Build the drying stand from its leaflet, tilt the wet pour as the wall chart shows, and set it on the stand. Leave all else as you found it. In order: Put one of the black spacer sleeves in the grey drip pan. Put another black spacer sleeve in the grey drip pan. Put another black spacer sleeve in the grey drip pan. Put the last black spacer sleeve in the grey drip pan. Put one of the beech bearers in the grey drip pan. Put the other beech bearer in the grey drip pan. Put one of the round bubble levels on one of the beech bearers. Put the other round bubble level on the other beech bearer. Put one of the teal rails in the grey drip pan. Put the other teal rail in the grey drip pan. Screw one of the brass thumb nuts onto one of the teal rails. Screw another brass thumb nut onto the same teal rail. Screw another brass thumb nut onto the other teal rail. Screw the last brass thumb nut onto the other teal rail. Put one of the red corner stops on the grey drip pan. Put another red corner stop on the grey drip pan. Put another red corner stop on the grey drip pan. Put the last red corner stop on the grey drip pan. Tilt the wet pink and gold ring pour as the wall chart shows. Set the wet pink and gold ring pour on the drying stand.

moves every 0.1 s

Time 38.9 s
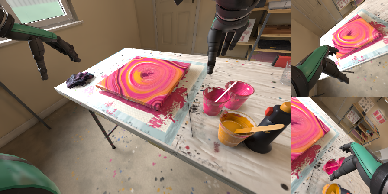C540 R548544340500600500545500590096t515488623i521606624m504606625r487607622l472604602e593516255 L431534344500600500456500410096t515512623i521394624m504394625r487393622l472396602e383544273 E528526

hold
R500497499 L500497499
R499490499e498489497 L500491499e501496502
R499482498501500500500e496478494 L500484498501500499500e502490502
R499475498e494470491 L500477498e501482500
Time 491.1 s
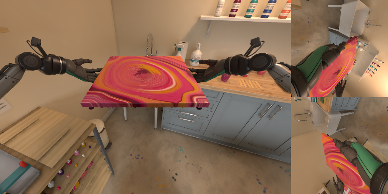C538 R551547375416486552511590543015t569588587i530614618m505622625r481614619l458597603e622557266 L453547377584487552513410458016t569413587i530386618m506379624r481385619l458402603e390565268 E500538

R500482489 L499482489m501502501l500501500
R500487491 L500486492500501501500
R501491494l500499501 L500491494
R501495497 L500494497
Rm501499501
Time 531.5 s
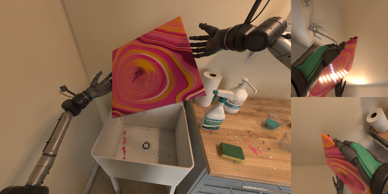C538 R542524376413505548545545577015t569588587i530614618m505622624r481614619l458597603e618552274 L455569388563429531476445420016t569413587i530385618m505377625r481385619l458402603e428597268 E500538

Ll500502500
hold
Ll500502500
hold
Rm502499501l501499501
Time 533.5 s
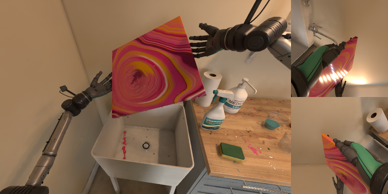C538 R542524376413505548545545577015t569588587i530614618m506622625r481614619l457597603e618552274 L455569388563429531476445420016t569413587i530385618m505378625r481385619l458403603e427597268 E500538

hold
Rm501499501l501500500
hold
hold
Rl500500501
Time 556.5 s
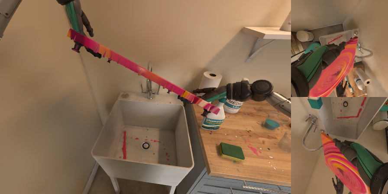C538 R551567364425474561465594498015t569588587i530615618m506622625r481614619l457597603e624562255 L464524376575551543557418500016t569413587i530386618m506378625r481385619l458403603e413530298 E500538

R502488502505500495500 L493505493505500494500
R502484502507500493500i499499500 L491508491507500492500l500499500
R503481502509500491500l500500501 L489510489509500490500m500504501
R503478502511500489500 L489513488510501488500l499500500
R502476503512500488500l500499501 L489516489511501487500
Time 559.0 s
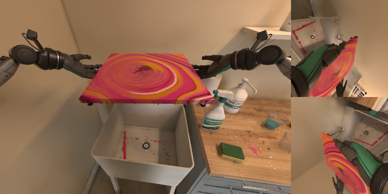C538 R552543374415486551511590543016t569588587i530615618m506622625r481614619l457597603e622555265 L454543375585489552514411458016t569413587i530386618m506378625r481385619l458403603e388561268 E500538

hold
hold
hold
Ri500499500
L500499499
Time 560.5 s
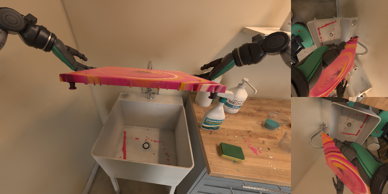C538 R551547368416501554504600505015t569588587i530614618m506622625r481614619l458597603e621553268 L453540371584515552520402495016t569413587i530386618m505378625r481385619l457403603e392552277 E500538

R499500498496500501500i500499500 L501499499496500501500
hold
Ri500499500m500498501l499499501 Lm500505502l501501500
L500498499
hold
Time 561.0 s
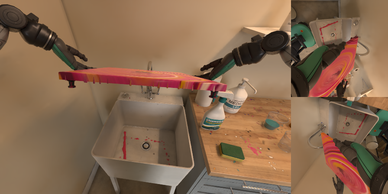C538 R551547368416501554504600503015t569588587i530614618m506622625r481614619l457598603e621553269 L453540371584517551521402497016t569413587i530386618m506378625r481385619l458403603e392552279 E500538

Ri499500501
hold
hold
Ri499499500 Ll500500501
hold
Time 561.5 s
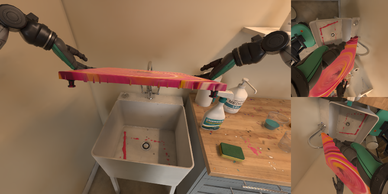C538 R551547368416501554504600503015t569588587i530615618m506622625r481614619l457598603e621553269 L453540371584517551521402497016t569413587i530386618m506378625r481385619l458402603e392552278 E500538

hold
hold
Rm500498501
hold
Ll500501500
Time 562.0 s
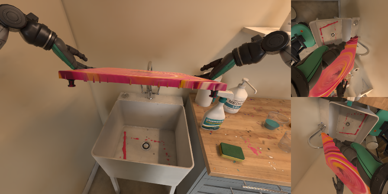C538 R551547368416501554504600503015t569588587i530615618m506622625r481614619l457597603e621553269 L453540371584516551521402497016t569413587i530386618m506378625r481385619l458402603e392552278 E500538

hold
hold
hold
Rl501498501
hold
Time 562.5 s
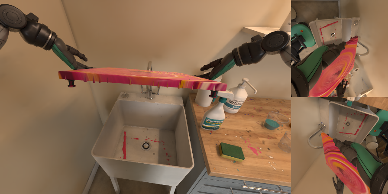C538 R551547368416501554504600503015t569588587i530615618m506622625r481614619l458597603e621553269 L453540371584517551521402497016t569413587i530386618m506378625r481385619l458403603e392552278 E500538

Ll499500500
hold
hold
Rl500499500 Lm499504501
hold
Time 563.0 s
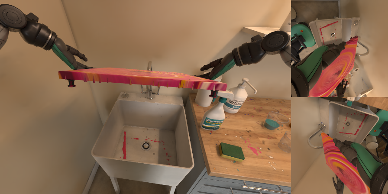C538 R551547368416501554504600503015t569588587i530614618m506622625r481614619l458597603e621553269 L453540371584517551521402497016t569413587i530386618m506378625r481385619l457403603e392552278 E500538

hold
Ri500499500 Ll501501500
Rl499499501 Lm500504502
hold
hold
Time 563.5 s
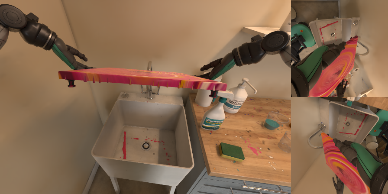C538 R551547368416501554504600503015t569588587i530614618m506622625r481614619l457597603e621553269 L453540371584516551521402497016t569413587i530386618m505378625r481385619l458403603e392552278 E500538

hold
Ri499499501l500499500 Lm500505502
hold
hold
hold
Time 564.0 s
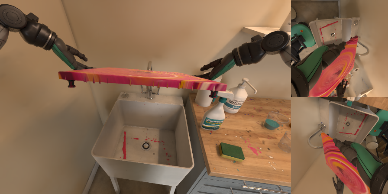C538 R551547368416501554504600503015t569588587i530614618m506622625r481614619l457597603e621553269 L453540371584516551521402497016t569413587i530386618m506378625r481385619l458403603e392552278 E500538

hold
Rl501499501 Ll500500501
Lm500505502
hold
hold
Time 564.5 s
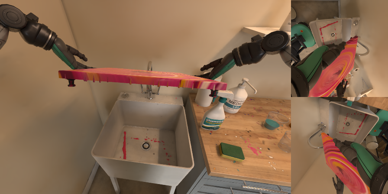C538 R551547368416501554504600503015t569588587i530614618m506622625r481614619l458598603e621553269 L453540371584517551521402497016t569413587i530386618m506378625r481385619l457402603e392552278 E500538

R500498499500500500500
R500498500502500500500 L500499499502500499500m500505502
R500496501506500499500i500499500 L500500499506500498500
R499495502510500498500l499499500 L500502499510500498500l500501500
R499494503513500498500 L500503500513500497500
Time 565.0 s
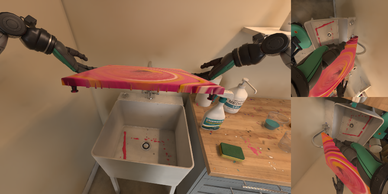C538 R551546369416498553505599512015t569588587i530614618m506622625r481614619l458597603e621553268 L453541371584511552520403489016t569413587i530386618m506378625r481385619l458402603e391553275 E500538

R499494505515500498500 L499504503515500496500
R500494507516500497500 L499505505516500496500
R500494507515500497500i499500500l500498500 L499504506516499496500
R500495507513500498500 L500504506513499496500l501501500
R500496505510500499500 L500503505509500497500
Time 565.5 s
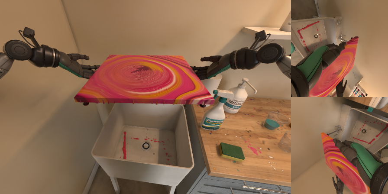C538 R551543373415487551510591540015t569588587i530614618m505622625r481614619l457597602e622555266 L453543374585491553514409461016t569413587i530386618m506379625r481385619l458403603e388559268 E500538

R499498503506500499500l501499501 L500501503506500499500
hold
Lm500504502
L500499499500500499500
Lm500504502
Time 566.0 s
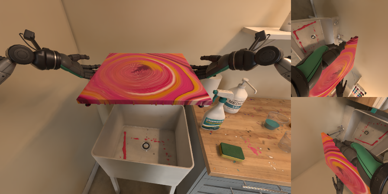C538 R551543374415486551511590543015t569588587i530614618m505622625r481614619l457597603e622556266 L453543375585488552514410458016t569413587i530386618m506378625r481385619l458403603e388561267 E500538

Ri500500501
L501499499
Rl501499501
Ri500499500m500498500 Ll499500500
hold
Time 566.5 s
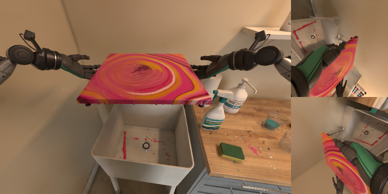C538 R551543374415486551511590543015t569588587i530614618m505622625r481614619l458597603e622556266 L453543375584488552514410458016t569413587i530386618m505378625r481385619l457403603e388561267 E500538

B499499500
B498498501
Lm500504501 B496496501
Rl500499500 Ll501500501 B496496501
R501498498m501499501 B495495502
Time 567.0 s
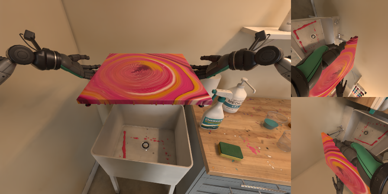C538 R551543374415486551511590543015t569588587i530614618m505622624r481614619l458597603e622556266 L453543375585488552514410458016t569413587i530386618m505378625r481385619l457402603e388561267 E500538

B494495502
Ri499499500 Lm500504502 B493493502
Ll501502500 B493493502
Rl500499501 B493493502
Rm500498501 B493493502
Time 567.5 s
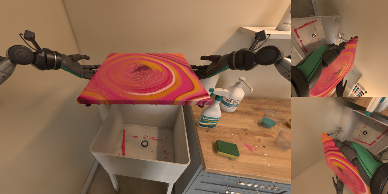C538 R551543374415486551511590543015t569588587i530614618m506622625r481614619l457598603e621556266 L453543375585488552513410458016t569413587i530386618m505378625r481385619l458403603e388561267 E500538

B492492502
Lm501504502l500501501 B492492503
B493493503
Ri500499501l500498501 B493493502
Lm500504501 B493493502
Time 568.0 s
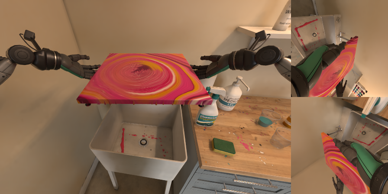C538 R551543374415486551511590543015t569588587i530614618m505622625r481614619l457598603e622556266 L453543375585488552513410458016t569413587i530386618m506378625r481385619l458403603e388561267 E500538

B493494502
Rl501498500 B494495502
B495495501
B496495501
B497497501
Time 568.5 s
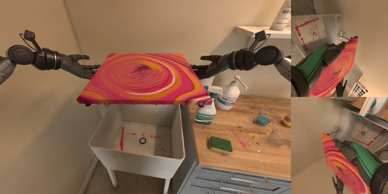C538 R551543374415486551511590543015t569588587i530614618m505622625r481614619l458596603e622556266 L453543375585488552513410458016t569413587i530386618m505379625r481385619l458403603e388561267 E500538

B498498501
Rl500500501 Ll499500500
Ri499500500m501499501 B499499500
hold
Ll501501500 B498498501
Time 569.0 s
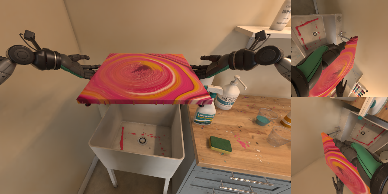C538 R551543374415486551511590543016t569588587i530615618m506623625r481614619l457598603e622556266 L453543375585488552513410458016t569413587i530386618m505378625r481385619l457402603e388561267 E500538

B497497501
Lm501503502 B496496501
Ri500499500 B496496501
Rm500498501l501498500 B495495502
B494494502
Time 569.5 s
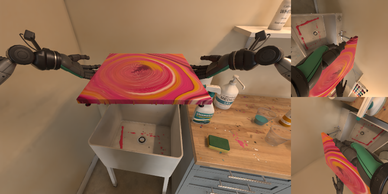C538 R551543374415486551511590543016t569588587i530614618m506622625r481614619l458597603e622556266 L453543375585488552513410458016t569413587i530386618m506377625r481385619l458403603e388561267 E500538

B493494502
Lm500504502 B493493502
B493493502
Rm500497500 B492492503
Lm500505501 B492492503
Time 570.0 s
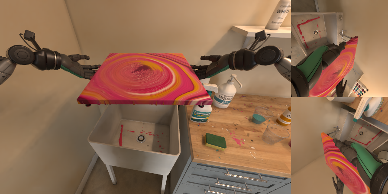C538 R551543374415486551511590542015t569588587i530614618m505622625r481614619l458597603e622556266 L453543375584488552513410458016t569413587i530386618m505378625r481385619l458403603e388561267 E500538

Rl500500501 B492492502
Rm501498501 Lm501504501l500500501 B493493502
B493493502
B493494502
Ri499500501 B493494502
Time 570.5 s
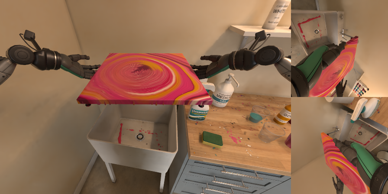C538 R551543374415486551511590543015t569588587i530614618m506621625r481614619l458598603e622556266 L453543375585488552513410458016t569413587i530386618m506379625r481385619l457402603e388561267 E500538

Rm500499501l500498501 B494494502
Ll501502500 B495495502
B496496501
Lm500503502 B497497501
Rl501498500
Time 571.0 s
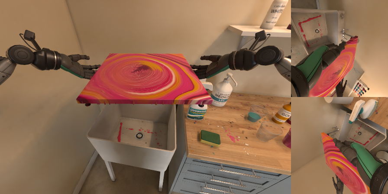C538 R551543374415486551511590543015t569588587i530615618m505622625r481614619l457598603e622556266 L453543375585488552514410458016t569413587i530386618m506377625r481385619l458403603e388561267 E500538

Rm501498500 B499499500
Ri500499500
B499499501
Ll499500500 B498498501
Ri500499500 B496497501
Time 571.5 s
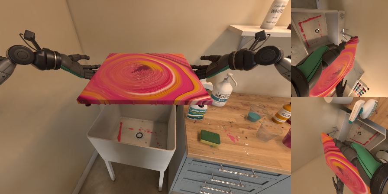C538 R551543374415486551511590542015t569588587i530614618m506622624r481614619l458597603e622556265 L453543375584488552513410458016t569413587i530386618m505378625r481385619l458403603e388561267 E500538

L501498498m500504501 B496496501
B495495502
Rl500500501 Lm501504501 B494494502
Rm500499501 Ll501501501 B493493502
B493493502
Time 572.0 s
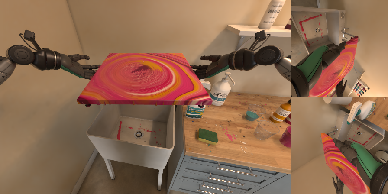C538 R551543374415486551511590543015t569588587i530614618m506622625r481614619l457598603e622556266 L453543375585488552513410458016t569413587i530386618m506378625r481385619l457402603e388561267 E500538

B493493502
B492493502
Rl501498500 B492492502
Ri499500500 B493493502
B494493502
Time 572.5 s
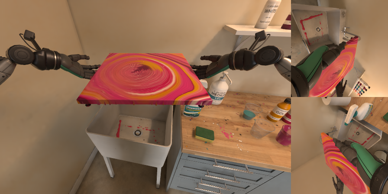C538 R551543374415486551511590543015t569588587i530614618m505622625r481614619l458597603e622556266 L453543375585488552513410458016t569413587i530386618m506379625r481385619l458403603e388561267 E500538

B494494502
Rl500499501 Lm500503501 B494494502
B495496502
B496496501
Lm501502502
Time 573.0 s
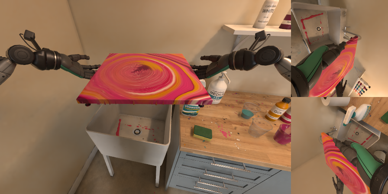C538 R551543374415486551511590543016t569588587i530615618m505622625r481614619l458597603e622556266 L453543375585488552513410458016t569413587i530386618m505378625r481385619l458403603e388561267 E500538

B499499501
Rm501498501
Lm501504501l500501500 B498499501
Ri500499501 B497499501
B496499501
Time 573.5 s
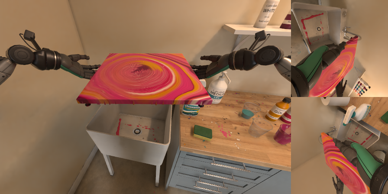C538 R551543374415486551511590542015t569588587i530614618m506622625r481614619l458597603e622556265 L453543375585488552513410458016t569413587i530386618m506378625r481385619l458403603e388561267 E500538

B495499502
B494499502
B493499503
B492498503
B491498504
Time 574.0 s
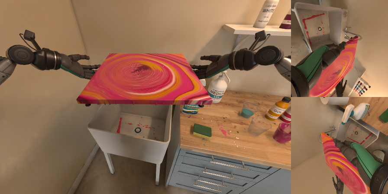C538 R551543374415486551511590543015t569588587i530614618m506622625r481614619l458597603e622556266 L453543375585488552513410458016t569413587i530386618m506378625r481385619l458403603e388561267 E500538

B491498504
Lm500504502 B490498504
Ri500500499 B489498504
B489498505
B489498505
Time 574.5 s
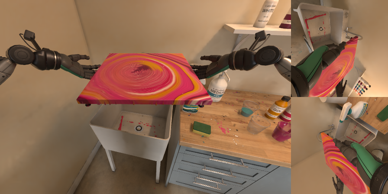C538 R551543374415486551511590543015t569588587i530614617m506622625r481614619l458597603e622556266 L453543375585488552513410458016t569413587i530386618m505378625r481385619l458403603e388561268 E500538

B490498504
Rm500498500 B490498504
Ri500500501 B490498504
B491498504
Lm501504501 B492498503
